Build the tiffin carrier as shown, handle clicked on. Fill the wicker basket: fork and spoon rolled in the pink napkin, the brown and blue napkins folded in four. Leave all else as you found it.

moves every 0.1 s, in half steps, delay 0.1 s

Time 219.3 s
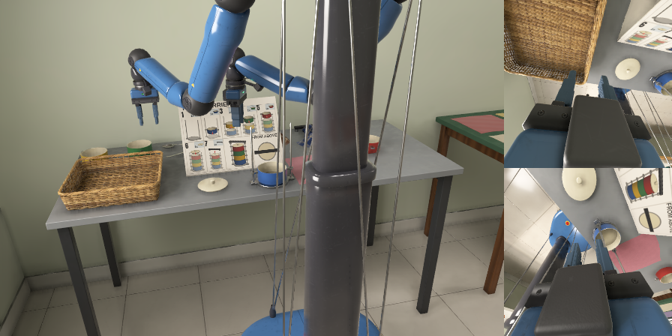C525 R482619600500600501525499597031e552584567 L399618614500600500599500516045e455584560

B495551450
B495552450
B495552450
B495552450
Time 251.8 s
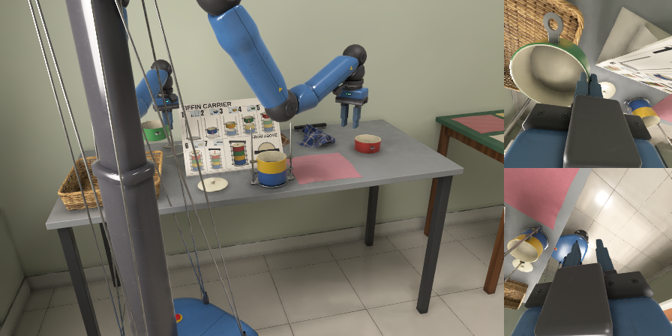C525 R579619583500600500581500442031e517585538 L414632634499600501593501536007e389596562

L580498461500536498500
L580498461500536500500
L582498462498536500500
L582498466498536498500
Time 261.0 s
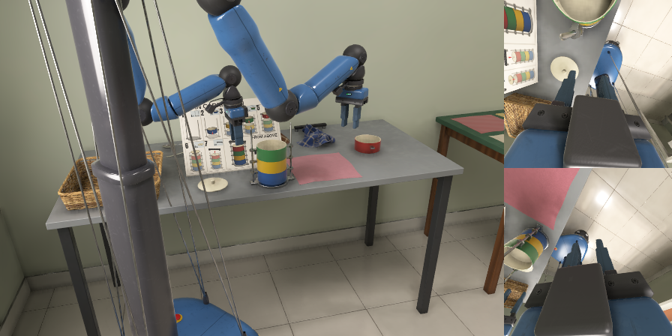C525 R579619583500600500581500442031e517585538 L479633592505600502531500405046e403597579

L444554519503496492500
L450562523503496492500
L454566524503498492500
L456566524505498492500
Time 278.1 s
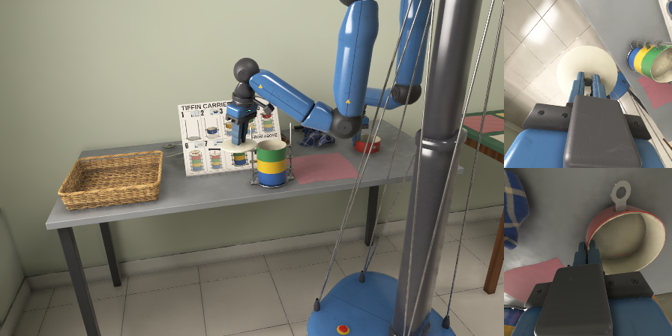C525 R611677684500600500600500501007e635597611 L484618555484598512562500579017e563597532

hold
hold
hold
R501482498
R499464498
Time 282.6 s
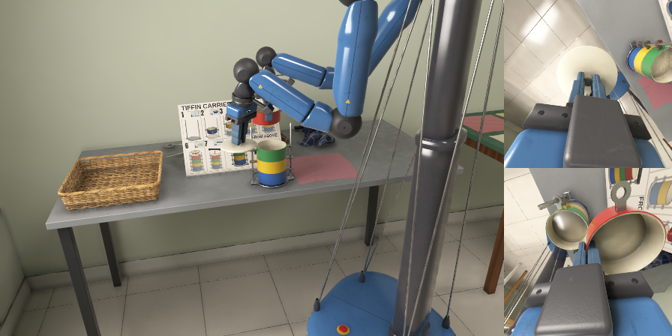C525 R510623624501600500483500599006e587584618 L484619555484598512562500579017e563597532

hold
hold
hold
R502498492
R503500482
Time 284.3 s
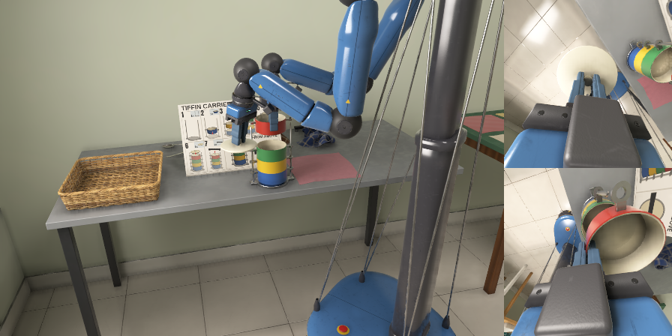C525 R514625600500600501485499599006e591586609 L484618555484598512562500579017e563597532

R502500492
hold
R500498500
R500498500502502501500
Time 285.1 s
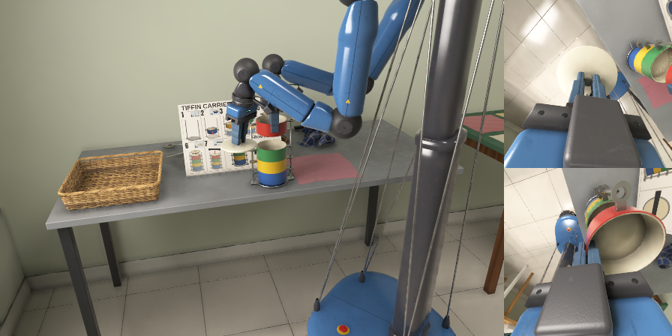C525 R515625597500600501486499599006e592587608 L484618555484598512562500579017e563597532

R501504498
R501508498
R500510500
R502512501
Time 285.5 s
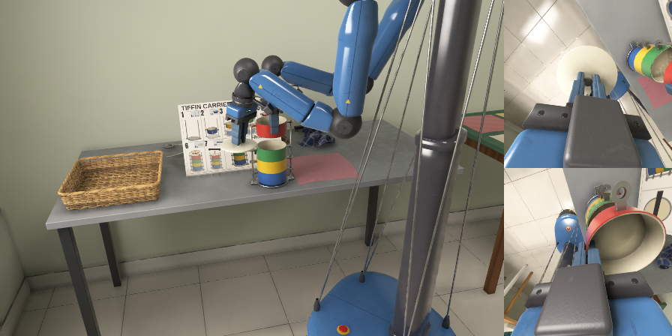C525 R515627596500600501485499599006e591586608 L484619555484598512562500579017e563597532

R502514501
R500516500
R500520500
R502524501
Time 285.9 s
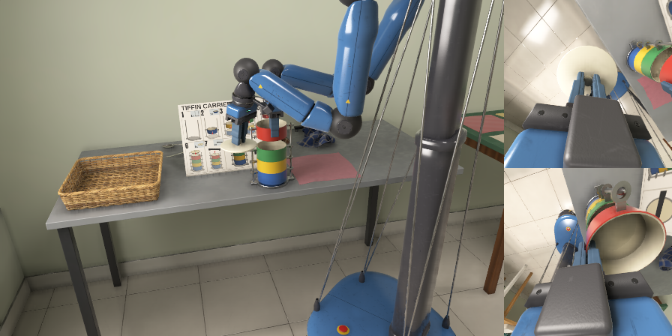C525 R515630597500600501485499599006e592587608 L484618555484598512562500579017e563597532

R502530501
R500534500
R502526501
R502512501
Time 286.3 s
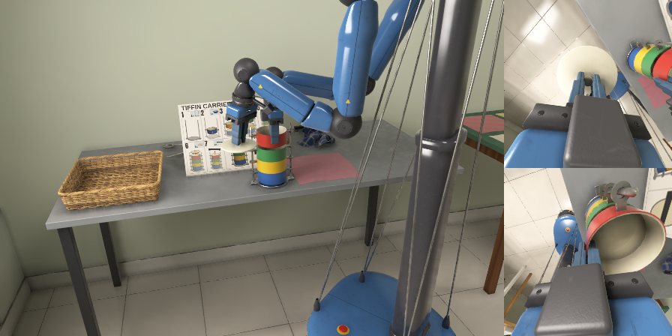C525 R515637597501600501485499599006e593587608 L484618555484598512562500579017e563597532

R500504500
R501502498
hold
hold
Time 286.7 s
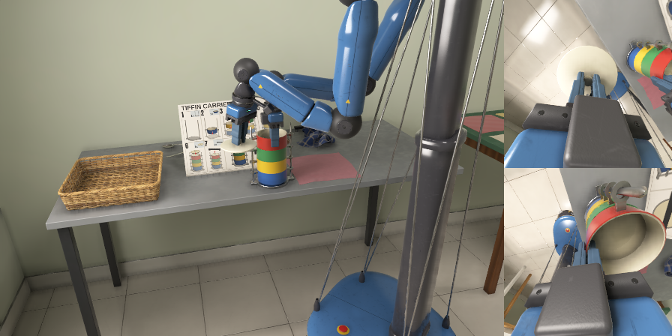C525 R515639597500600501485499599006e593587608 L484618555484598512562500579017e563597532

R500500500500500500524
R498500499
hold
hold
hold
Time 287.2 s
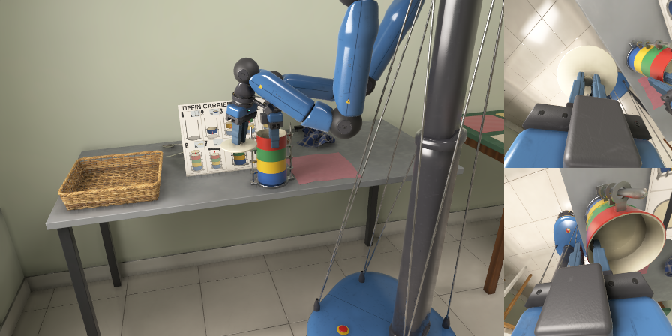C525 R515639596500600501485499599029e593587608 L484618555484598512562500579017e563597532

R502496501
R502480501
R504464499
R518452501
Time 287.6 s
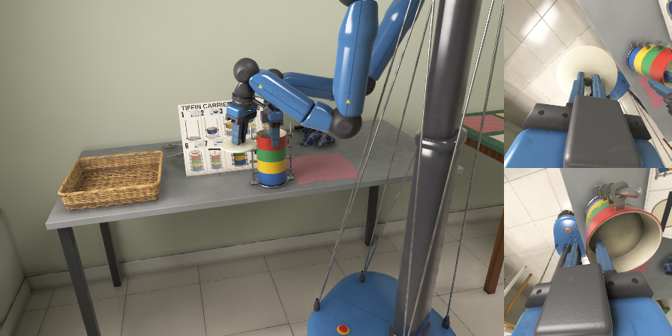C525 R515636597500600501485499599030e593587608 L484619555484598512562500579017e563597532

R541452502
R568472503
R588498505
R597510510
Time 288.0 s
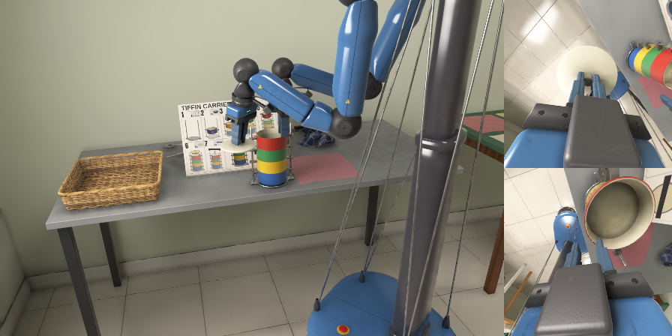C525 R525629597500600501485499599030e599590609 L484619554484598512562500579017e563597532

R596512520
R587510536
R578508554
R573506565
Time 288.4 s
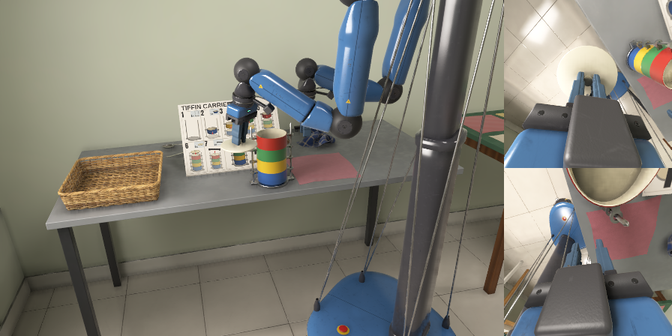C525 R543631601500600501485499599030e619596612 L484618555484598512562500579017e563597532

R569504570501500498510
R563502575
R556502579
R542500585504498499500
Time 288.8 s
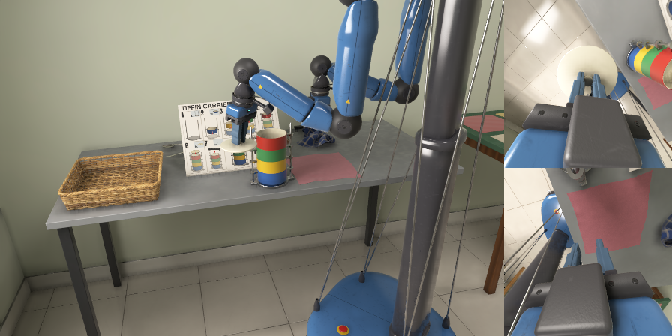C525 R560632619500600501485499599038e634597615 L484618555484598512562500579017e563597532

R525500593506498500500 L501500502
R513498598508498500500 L507500510500502500500
R508498600508498500500 L517500520500504500500
R505496602508498502500 L529502529500508500500
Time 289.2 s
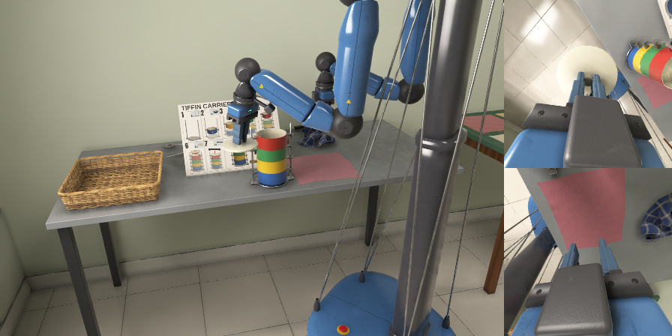C525 R565631636500600504484496599040e639597613 L485619555484598513562500578017e563597532

R505496602510498503500 L537502538500510500500
R507496602510498501500 L541502543500510500500
R507496602508498500500 L545502547501510498500
R505494602508498500500 L546502549501510498500
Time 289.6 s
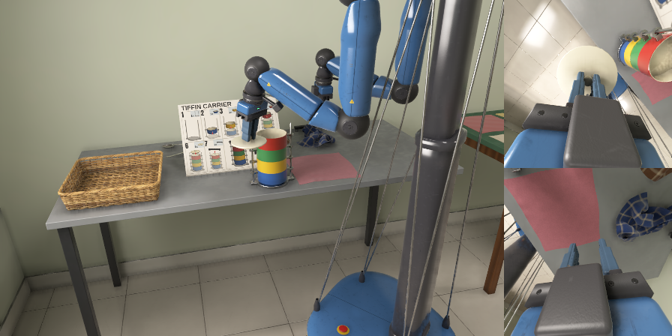C525 R567631658499600509482491598040e634597615 L492619563485598513567500574017e568597530

R504496601508498500500 L544502548500510500500
R504496601510498503500 L544504548500510500500
R505496602510498503500 L544504548502512499500
R505494602508498500500 L542502550502512499500
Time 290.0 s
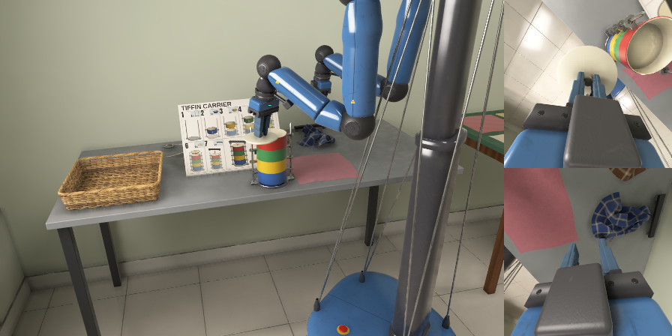C525 R569630682497599515481484597040e627597621 L503620575486598514573500568017e571597528

R505494602508498500500 L539504551500512500500
R501494602 L534506554500510500500
R499494602 L526506554501510498500
R498494599 L516506551501508498500
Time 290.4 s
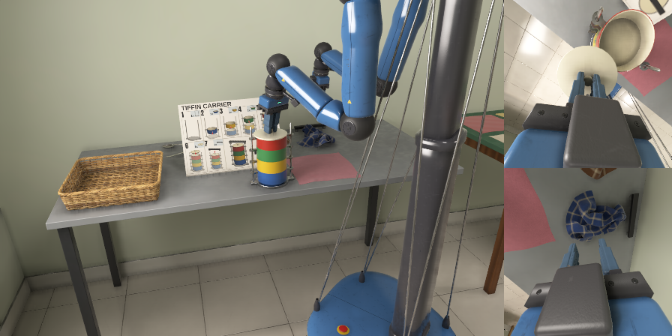C525 R570629702496598519480481596040e620595631 L511621585487598515578500562017e570597526

R498494599 L511506549
R498494598 L507508548502504501500
R498492598 L501508546502504501500
R498492598 L499508546500504500500
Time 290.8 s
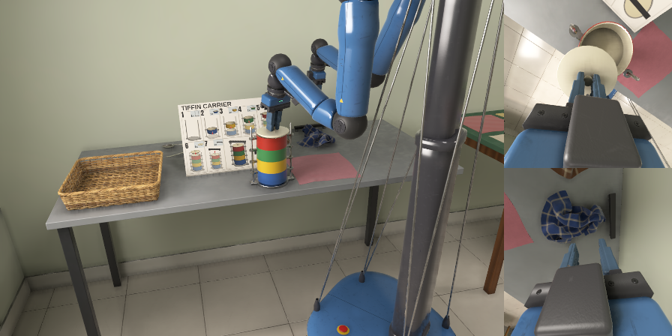C525 R570628726497598519480481596040e614589647 L513623598489598516581500558017e566597530

R497494595 L497508545500504500500
R497494587 L496508541500504500500
R499494575 L496506534500504500500
R500494556 L498502527
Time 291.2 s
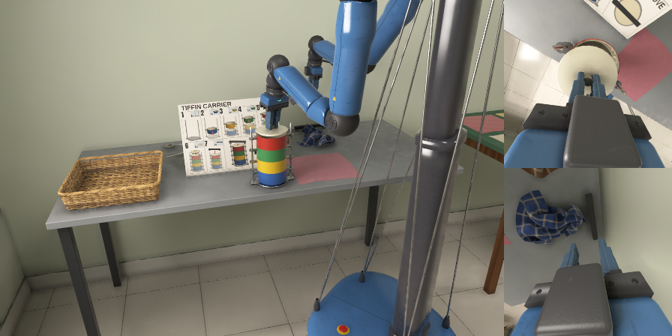C525 R570627744497598519480481596040e609579663 L513625606489598516583500556017e562597536

R499496537 L499502516502502501500
R499496516 L500500508
hold
R500498500
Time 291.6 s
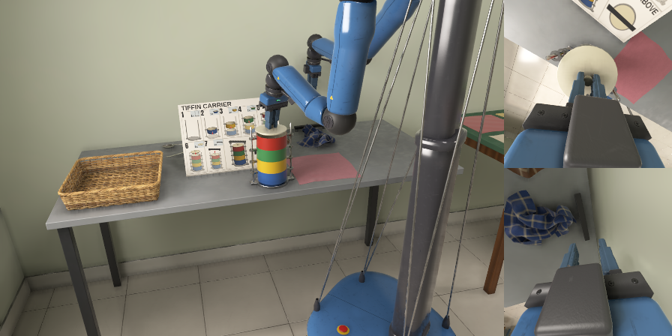C525 R570627753497598519480481596040e607573670 L512626611489598517583500555017e560597539

R500500500
L501500498
L501504498
L501508498
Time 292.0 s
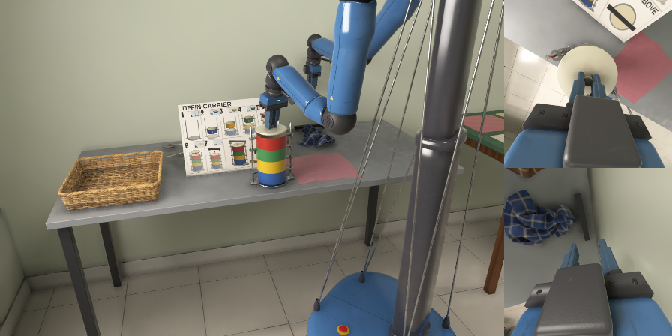C525 R570627753497598519480480596040e607573670 L512626610489598517583500555017e561597539

L499512498
L499512498
L501510498
L502506501
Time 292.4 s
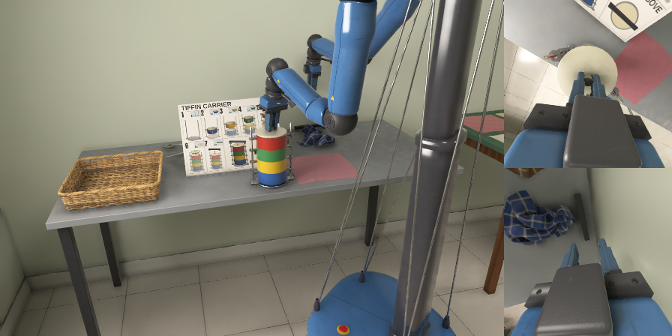C525 R570627753497598519480480596040e607573670 L512629610489598517583500555017e561597538

L502504501
L500502500
hold
hold
L500502500500500500523
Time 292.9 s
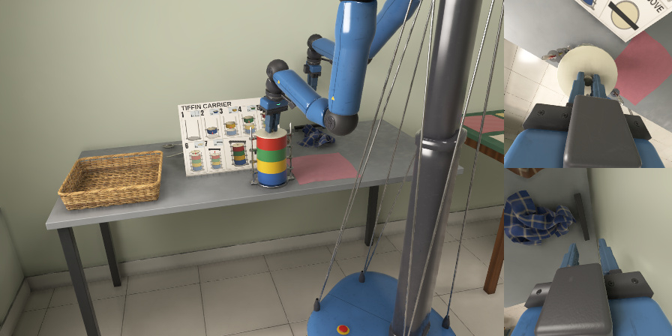C525 R570627753497598519480480596040e607573670 L512629610489598517583500555017e561597537

hold
hold
hold
hold
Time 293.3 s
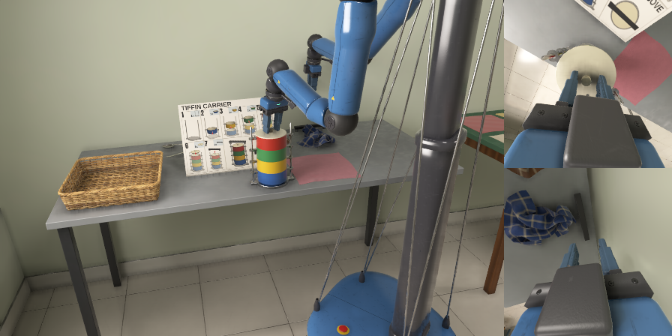C525 R570627753497598519480480596040e607573670 L513629610489598517583500555037e561597538

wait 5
L499494498
L502482494
L501466488500500500540
L502454480500500500540
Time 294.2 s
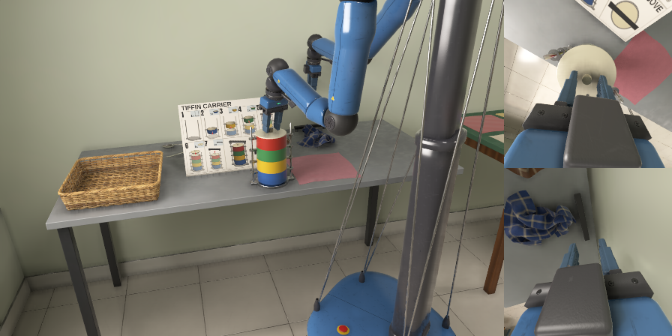C525 R570627753497598519480480596040e607573670 L512628610489598517583500555040e561597538

L498458466505504504540
L492472450512510508540
L488486436516512509540
L484492433516512509528
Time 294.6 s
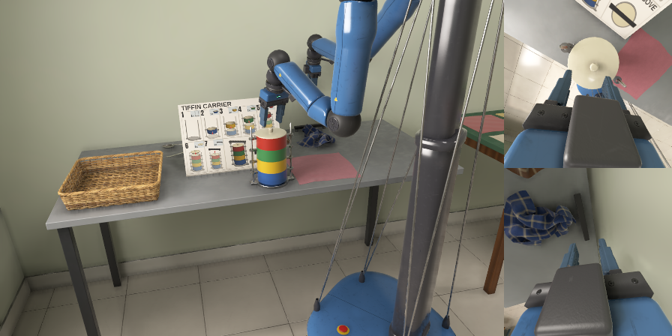C525 R570627753497598519480480596040e607573670 L512620603487597521585500552066e564597533

L479496436518512509500
L474498440518514509500
L468502447518516509500
L462504453519516508500
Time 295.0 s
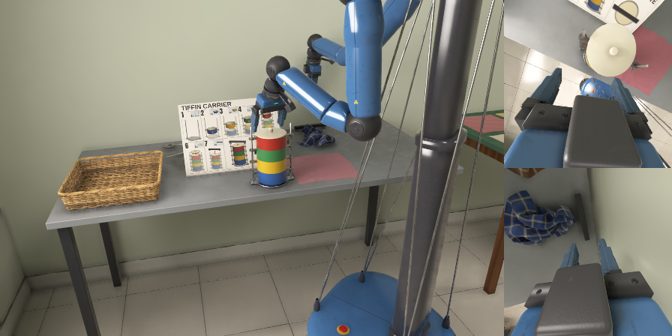C525 R570626753496598519480480596040e607573670 L507618588484592536590499543094e576596524

L457506454521516508500
L455506455521518508500
L459508457519518508500
L461506461517516507500
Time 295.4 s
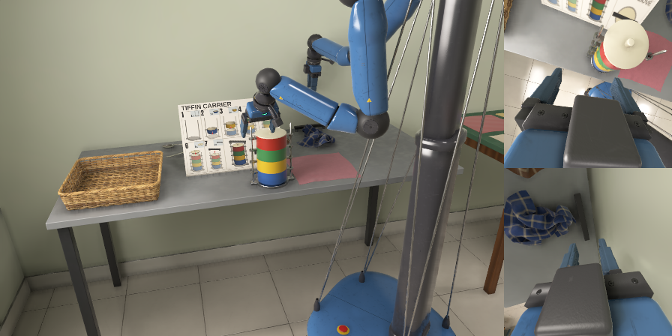C525 R570627753496598519480480596040e607573670 L498619578485584552595498531094e580596527

L469504470513512506500
L478502477509508505500
L487500486506504502500
L495500494502502501500
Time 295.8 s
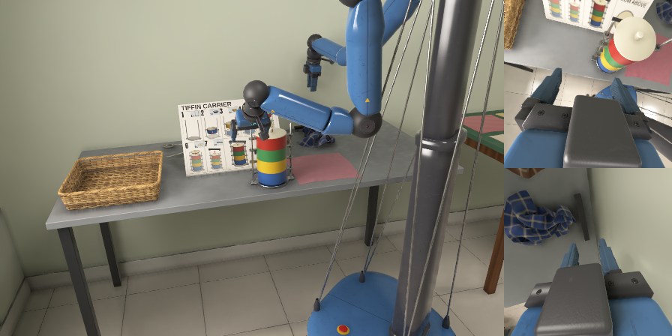C525 R570627753497598519480480596040e607573670 L491620571487577562598500521094e576597531

hold
hold
hold
R500506500e501508498 L500506500e502506501
R500518500e501520498 L500520500e502520501
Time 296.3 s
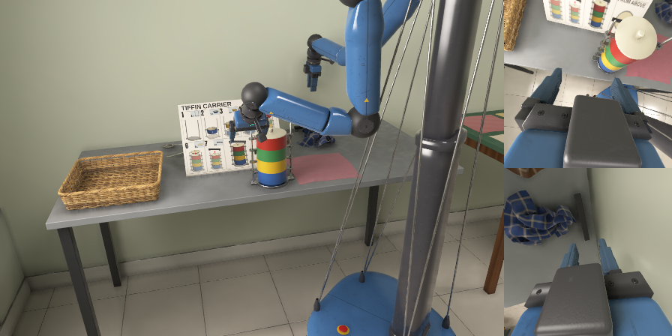C525 R570627753497598519480480596040e607573670 L491620571487577563598500520094e575597531

R500532500e500534500 L502532501e500534500
R500544500e500542500 L502542501e502542501
R500552500e501544498 L500552500e502542501
R500550500e501542498 L500552500e502540501
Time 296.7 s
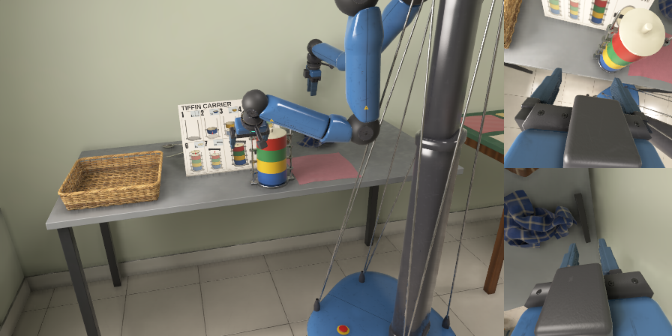C525 R570633753497598519480480596040e607580670 L491627571487577563598500520094e576603531

R500542500e501542498 L501544498e502540501
R500538500e500542500 L501538498e500542500
R500542500e500544500 L500540500e500542500
R500542500e501544498 L500540500e500542500
